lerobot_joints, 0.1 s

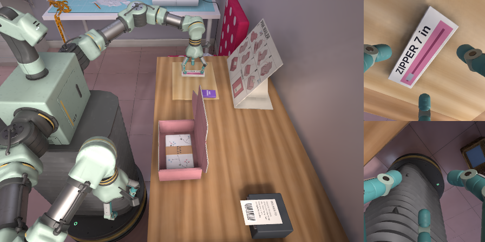R joints 96 73 -72 135 -120 134 -10, 314 -330 917, -1 0 -100, -91 -42 0, 64, tips 0 -40 147, 34 20 147, -35 20 146. L joints 110 51 -121 70 -101 96 -43, 558 444 844, 0 -1 -100, 88 -47 0, 89, tips 0 52 146, 46 -26 146, -45 -26 146. Torso joints 221. Base. Camera 502 -603 1586, 0 66 -75, 100 2 1
{"right_j1.pos": 96.3, "right_j2.pos": 73.0, "right_j3.pos": -71.7, "right_j4.pos": 134.8, "right_j5.pos": -120.5, "right_j6.pos": 133.8, "right_j7.pos": -9.9, "right_grip.pos": 45, "right_thumb_x.pos": 0.0, "right_thumb_y.pos": -39.8, "right_thumb_z.pos": 146.6, "right_index_x.pos": 34.5, "right_index_y.pos": 20.2, "right_index_z.pos": 146.8, "right_middle_x.pos": -35.1, "right_middle_y.pos": 20.0, "right_middle_z.pos": 146.4, "left_j1.pos": 110.3, "left_j2.pos": 51.1, "left_j3.pos": -121.1, "left_j4.pos": 69.9, "left_j5.pos": -101.5, "left_j6.pos": 96.2, "left_j7.pos": -43.3, "left_grip.pos": 62, "left_thumb_x.pos": 0.0, "left_thumb_y.pos": 52.3, "left_thumb_z.pos": 146.5, "left_index_x.pos": 45.6, "left_index_y.pos": -26.3, "left_index_z.pos": 146.5, "left_middle_x.pos": -45.4, "left_middle_y.pos": -25.8, "left_middle_z.pos": 146.4, "t1.pos": 221.4, "forward.pos": 0.0, "left.pos": 0.0, "turn_left.pos": 0.0}

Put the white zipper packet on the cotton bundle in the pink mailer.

{"right_j1.pos": 96.3, "right_j2.pos": 73.0, "right_j3.pos": -71.7, "right_j4.pos": 134.7, "right_j5.pos": -120.5, "right_j6.pos": 133.8, "right_j7.pos": -9.9, "right_grip.pos": 45, "right_thumb_x.pos": 0.0, "right_thumb_y.pos": -40.0, "right_thumb_z.pos": 146.6, "right_index_x.pos": 35.1, "right_index_y.pos": 20.0, "right_index_z.pos": 146.8, "right_middle_x.pos": -35.0, "right_middle_y.pos": 20.1, "right_middle_z.pos": 146.5, "left_j1.pos": 108.6, "left_j2.pos": 50.9, "left_j3.pos": -120.9, "left_j4.pos": 70.1, "left_j5.pos": -101.9, "left_j6.pos": 94.4, "left_j7.pos": -42.7, "left_grip.pos": 63, "left_thumb_x.pos": 0.0, "left_thumb_y.pos": 52.9, "left_thumb_z.pos": 146.7, "left_index_x.pos": 45.7, "left_index_y.pos": -26.5, "left_index_z.pos": 146.4, "left_middle_x.pos": -45.9, "left_middle_y.pos": -26.6, "left_middle_z.pos": 146.3, "t1.pos": 221.4, "forward.pos": 0.1, "left.pos": 0.1, "turn_left.pos": 0.0}
